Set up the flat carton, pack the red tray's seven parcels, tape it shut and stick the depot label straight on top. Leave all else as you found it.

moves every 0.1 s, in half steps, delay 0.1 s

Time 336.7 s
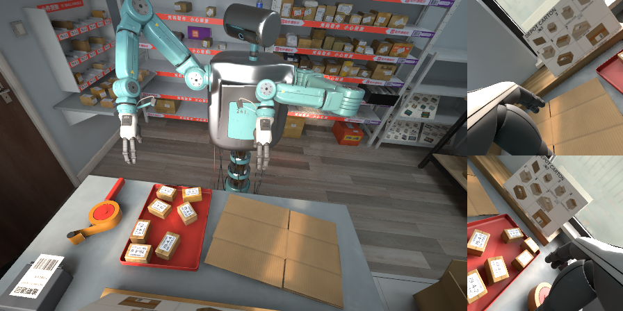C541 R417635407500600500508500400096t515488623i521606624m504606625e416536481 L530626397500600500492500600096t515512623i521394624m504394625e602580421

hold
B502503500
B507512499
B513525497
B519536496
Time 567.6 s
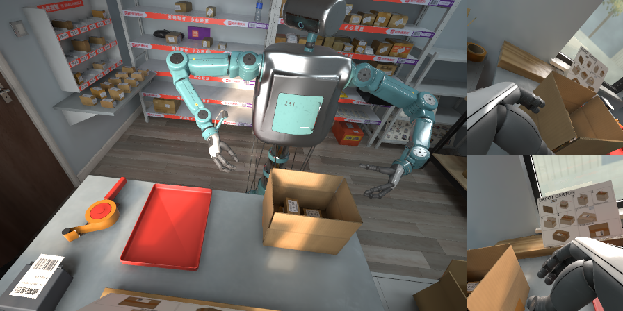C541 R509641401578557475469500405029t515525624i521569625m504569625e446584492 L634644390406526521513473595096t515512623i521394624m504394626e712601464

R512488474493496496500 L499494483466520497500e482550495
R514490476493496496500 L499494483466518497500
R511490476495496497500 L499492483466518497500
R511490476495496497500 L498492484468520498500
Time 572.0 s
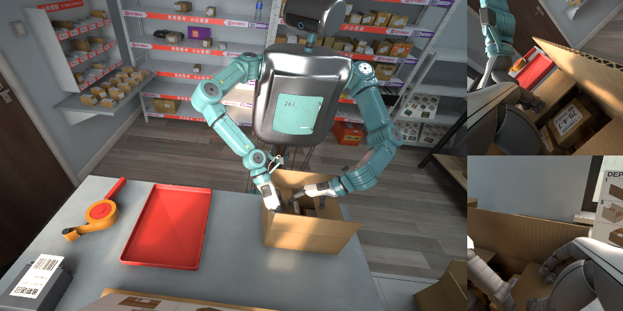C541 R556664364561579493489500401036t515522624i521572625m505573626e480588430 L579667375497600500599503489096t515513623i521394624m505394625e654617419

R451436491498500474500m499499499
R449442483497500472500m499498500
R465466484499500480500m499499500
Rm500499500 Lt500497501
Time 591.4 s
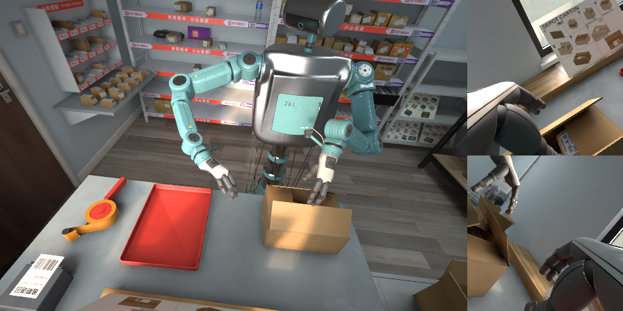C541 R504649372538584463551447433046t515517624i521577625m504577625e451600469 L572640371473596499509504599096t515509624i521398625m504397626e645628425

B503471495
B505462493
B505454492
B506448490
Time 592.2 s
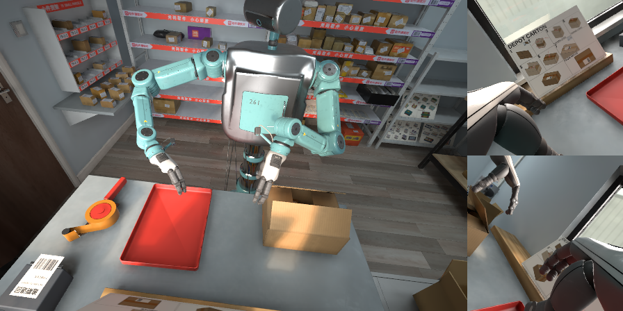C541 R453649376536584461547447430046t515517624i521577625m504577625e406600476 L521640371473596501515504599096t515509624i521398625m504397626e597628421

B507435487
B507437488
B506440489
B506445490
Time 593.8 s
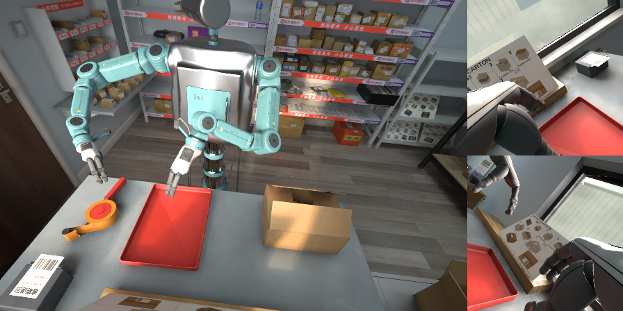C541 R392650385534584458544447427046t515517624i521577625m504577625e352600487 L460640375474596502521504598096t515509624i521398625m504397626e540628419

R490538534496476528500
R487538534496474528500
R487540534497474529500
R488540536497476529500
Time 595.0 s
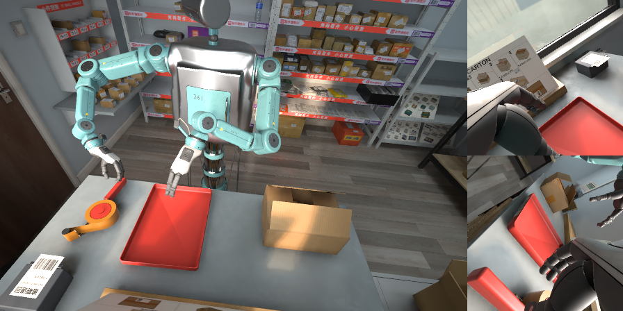C541 R384675407497592460595490471046t515517624i521577625m504577625e351599492 L460640375474596502521504598096t515509624i521398625m504397626e540628419

R494522520499486516500
hold
R499502502
hold
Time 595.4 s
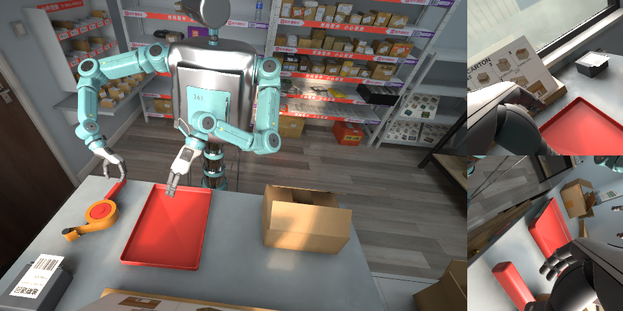C541 R382679411491591459598500479046t515517624i521577625m504577625e351598493 L460640375474596502521504598096t515509624i521398625m504397626e540628419

R499506497
R497534483
R492564468
R492566468
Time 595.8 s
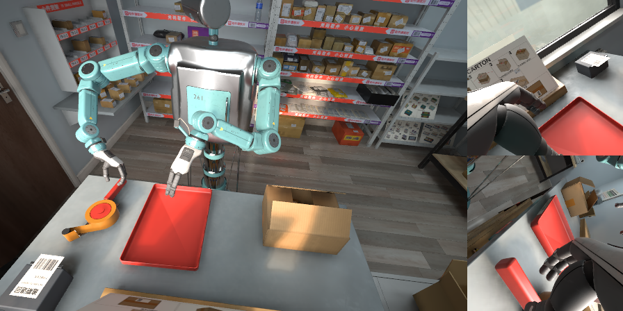C541 R381686408492591459598499479046t515517624i521577625m504577625e353603488 L460640375474596502521504598096t515509624i521398625m504397626e540628419

R495548478
R498524492
R499508497
hold
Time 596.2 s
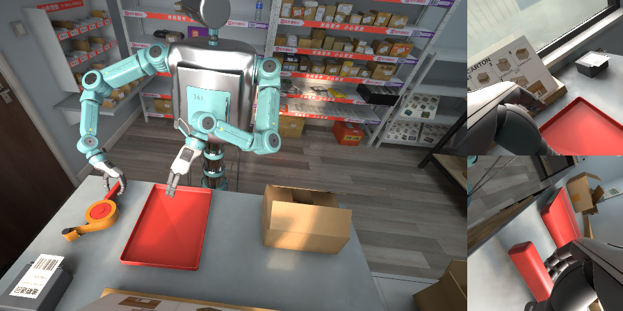C541 R381693405492591459598499479046t515517624i521577625m504577625e356608485 L460640375474596502521504598096t515509624i521398625m504397626e540628419

Rt500503500i500498500m500497500
Rt500505500i500495500m500495500
Rt500505500m500495500
Rt500504500i500496500m500495500
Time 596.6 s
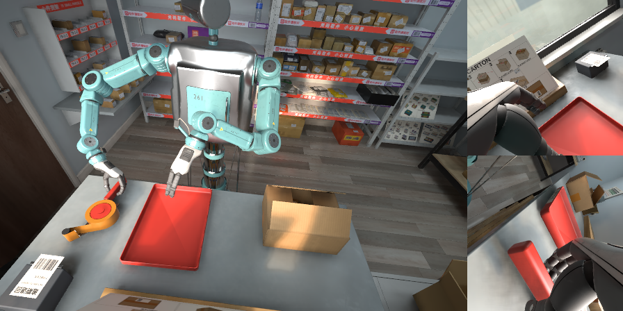C541 R381693404492591459598499479039t515520624i521574625m504574625e356608485 L460640375474596502521504598096t515509624i521398625m504397626e540628419

Rt500504500i500496500m500495500
Ri500496500m500495500
Rt500503500i500496500m500495500
Rt500504500i500496500m500495500
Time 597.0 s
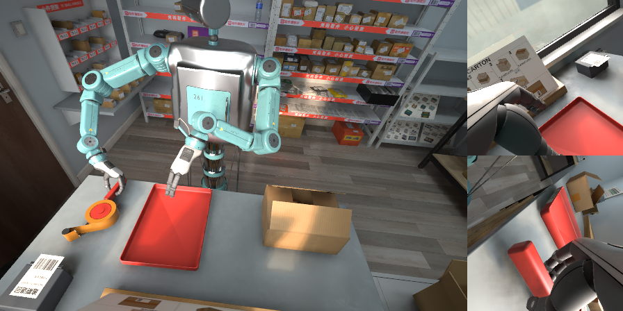C541 R381693404492591459598499479029t515524624i521569625m504567626e356608485 L460640375474596502521504598096t515509624i521398625m504397626e540628419

Ri500496500m500499500
Rt500504500i500496500
Rt500504500i500496500
Rt500504500i500501500
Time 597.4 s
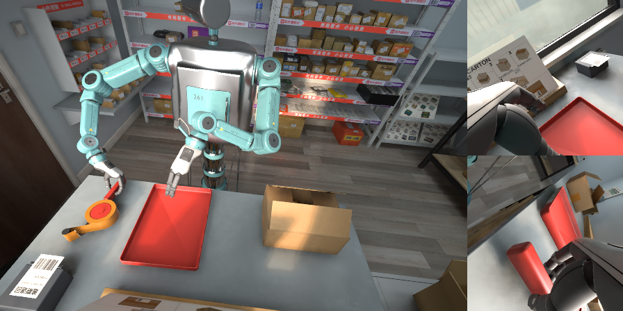C541 R381693404492591459598499479022t515529624i521565625m504566626e356608485 L460640375474596502521504598096t515509624i521398625m504397626e540628419

Rt500504500i500501500
Rt500503499i500497499m500498499
Rt501510497i500491498m500495499
Rt502517494i500486496m500493498
Rt502519494i499486496m500493498
hold
Rt502519494
hold
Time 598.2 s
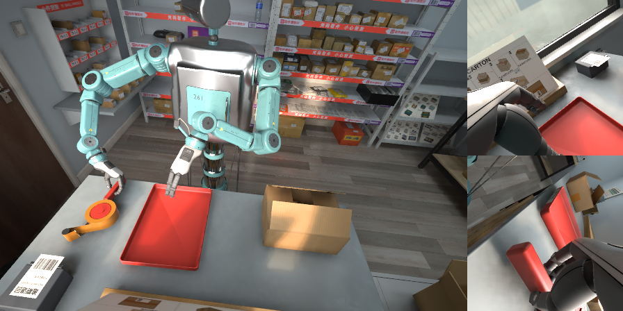C541 R381693404492591459598499479017t515532624i521563625m504564625e356608485 L460640375474596502521504598096t515509624i521398625m504397626e540628419

hold
R497458493
R496416485
R494396479
R497398479500500500500m501492496
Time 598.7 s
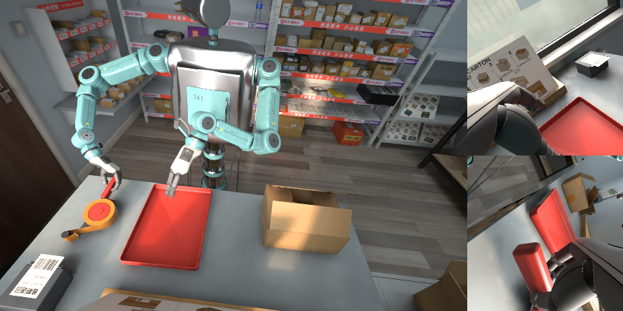C541 R380682402491591459598500479017t514532624i521563625m504565626e354604486 L460640375474596502521504598096t515509624i521398625m504397626e540628419

R497398479
R495398478
R495398475
R494404472
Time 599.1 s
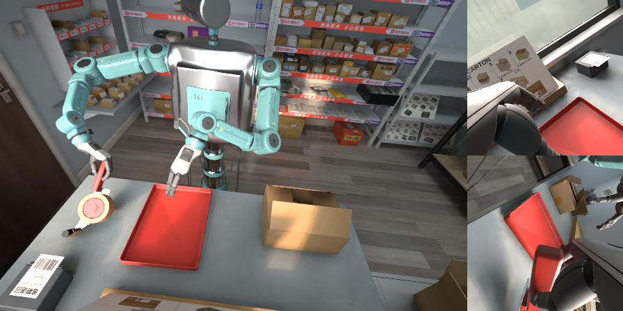C541 R379657397491591459598500479017t514532624i521563625m504566626e351593486 L460640375474596502521504598096t515509624i521398625m504397626e540628419

R494420472508500498500
R494438472518500495500
R495454475523500494500
R495458478526500493500
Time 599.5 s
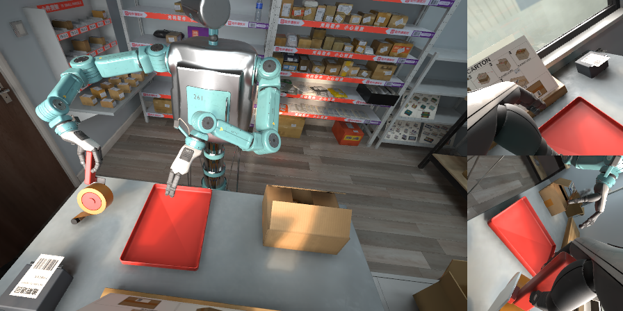C541 R378644392493595470598500479017t515532624i521563625m504565625e353590478 L460640375474596502521504598096t515509624i521398625m504397626e540628419

R498446484522502495500
R499430490514502497500
R499412494506500499500
R499402497e502458489
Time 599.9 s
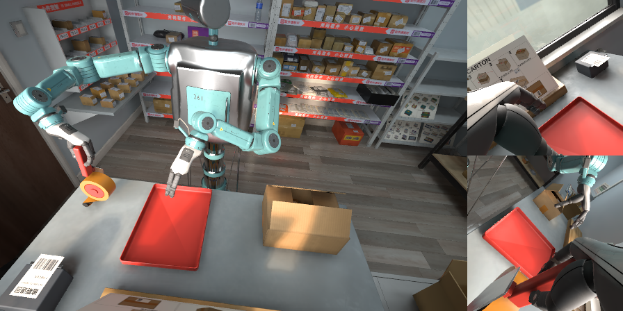C541 R377630390496598481598500479017t516532624i520563625m504565625e355586471 L460640375474596502521504598096t515509624i521398625m504397626e540628419

R500396500500500500500
R502402501
R502438501
hold
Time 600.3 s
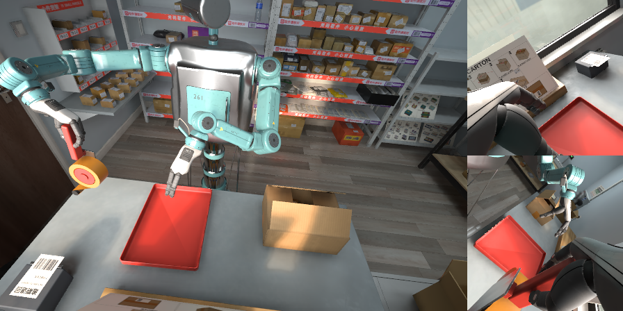C541 R378612390496598481598500479017t516532624i520563625m504565625e356578469 L460640375474596502521504598096t515509624i521398625m504397626e540628419

hold
hold
B500501500
B500505501
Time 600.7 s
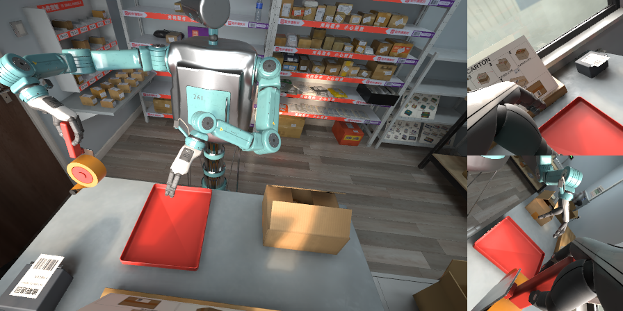C541 R377612390496598482598500479017t516532624i520563625m504565625e356578469 L460640375474596502521504598096t515509624i521398625m504397626e540628419

B500513503
B499523506
B499532508
B499540509
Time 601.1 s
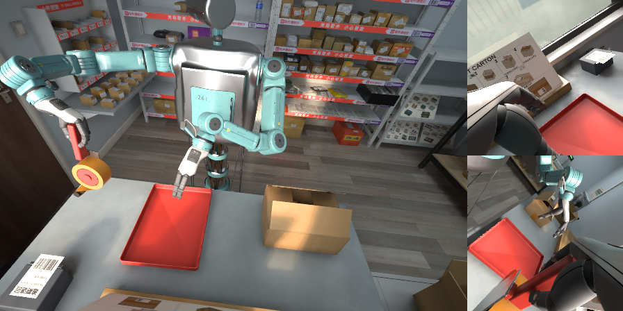C541 R385612387496598481598500480017t516532624i520563625m504565625e362578467 L468640373474597502520503598096t515509624i521398625m504397626e546628419

B499547511
Rt500519493 B498553513
B498558514
B498562515
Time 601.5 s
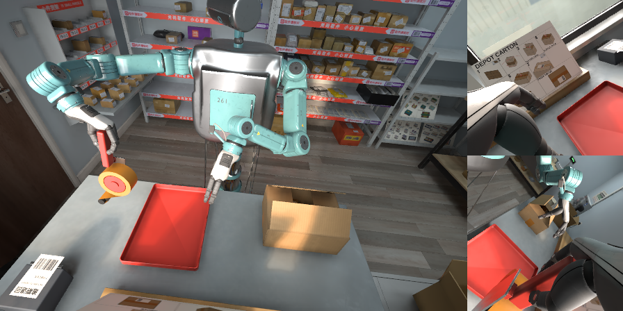C541 R411612380497598481599500483017t516532624i520563625m504565625e383578459 L495640369474596501517503599096t515509624i521398625m504397626e569628418

B497565516
B497567516
B498567516
B498566516
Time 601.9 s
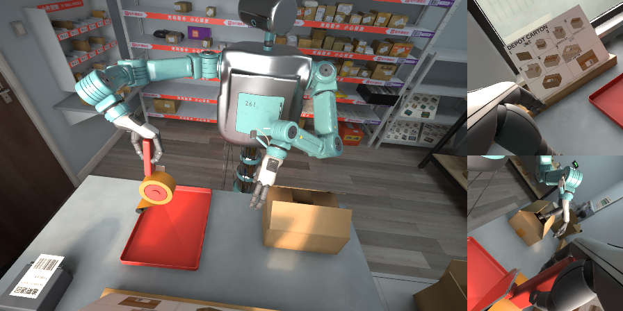C541 R452612371498598481599500489017t516532624i520563625m504565625e422578448 L535640365473596500511504599096t515509624i521398625m504397626e610628418

B498564515
B498560514
B498555514
B498550512
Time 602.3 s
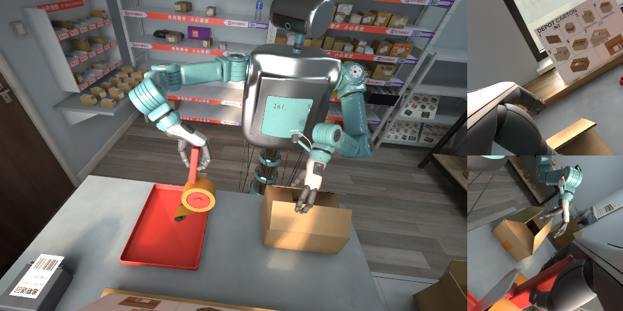C541 R481612366498598481600500493017t516532624i520563625m504565625e445578442 L565640363473596498507504600096t515509624i521398625m504397626e634628419

B498543510
B499535509
B499527507
B500518504
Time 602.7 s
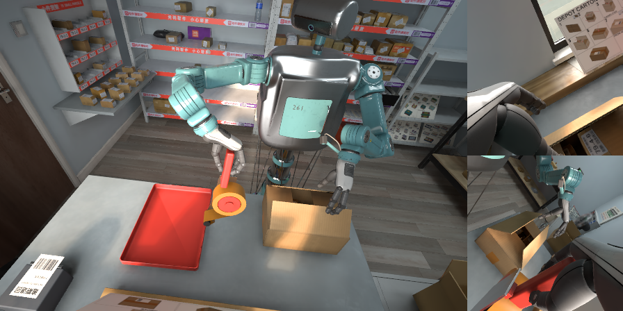C541 R505612363499598481600500496017t516532624i520563625m504565625e469578437 L589640363473596498504504600096t515509624i521398625m504397626e659628421

B500509502
Rt499518494m500493498
hold
hold
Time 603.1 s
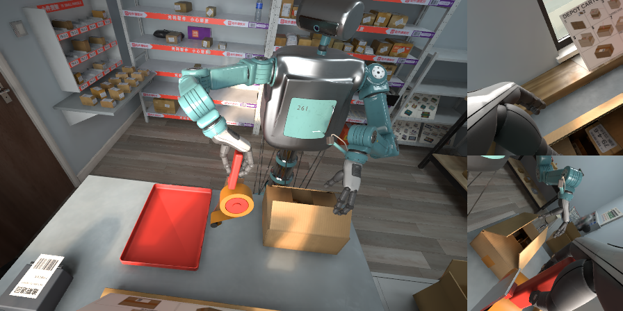C541 R507612363499598481600500497017t515532624i520563625m504565625e472578437 L591640363474596498503504600096t515509624i521398625m504397626e661628422

hold
hold
hold
hold
